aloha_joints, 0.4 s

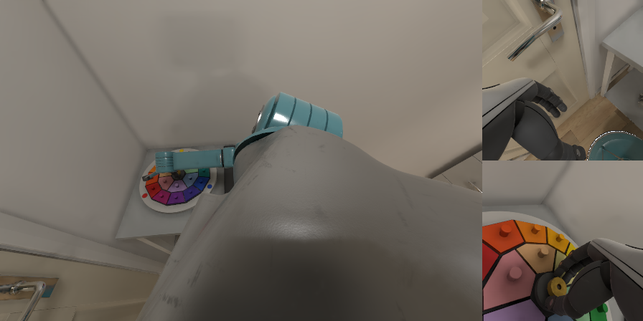R joints 17 34 -26 90 0 -80 78, 464 -387 55, 0 -1 -100, 60 -80 1, 30, tips 14 24 125, 24 70 125, 6 69 125. L joints 13 18 -31 131 20 -113 63, 312 109 172, -37 -30 -88, -87 -22 44, 60, tips 15 -9 124, 21 -84 125, 4 -84 125. Torso joints 422. Base. Head -73 52. Camera 57 -72 672, 18 -59 -78, -96 -29 0
[0.221, 0.311, -0.536, 2.280, 0.353, -1.976, 1.097, 0.62, 0.015, -0.009, 0.124, 0.021, -0.084, 0.125, 0.004, -0.084, 0.125, 0.289, 0.588, -0.448, 1.578, -0.007, -1.396, 1.359, 0.31, 0.014, 0.024, 0.125, 0.024, 0.070, 0.125, 0.006, 0.069, 0.125, 0.422, 0.000, 0.000, 0.000, -1.275, 0.902]

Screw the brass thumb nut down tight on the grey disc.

[0.222, 0.311, -0.537, 2.279, 0.352, -1.976, 1.097, 0.63, 0.015, -0.009, 0.124, 0.021, -0.084, 0.125, 0.004, -0.084, 0.125, 0.296, 0.955, -0.644, 1.570, 0.618, -0.701, 0.547, 0.37, 0.015, 0.022, 0.125, 0.024, 0.071, 0.125, 0.006, 0.071, 0.125, 0.423, 0.000, 0.000, 0.000, -1.274, 0.902]
